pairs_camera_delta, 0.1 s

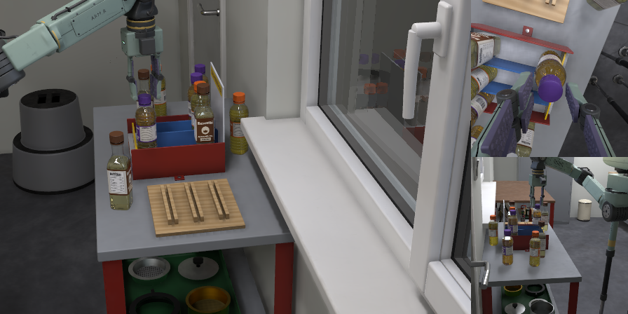R -210 -155 1718, 0 90 43, -91 18 -38, 39. Base. Camera 816, 0 -90 -43

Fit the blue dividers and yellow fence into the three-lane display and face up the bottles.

position x=-3 y=-11 z=-14 rotation rx=+0.0 ry=-0.9 rz=-0.4 grip=+11 | base forward=+0 left=+0 turn_left=+0.0
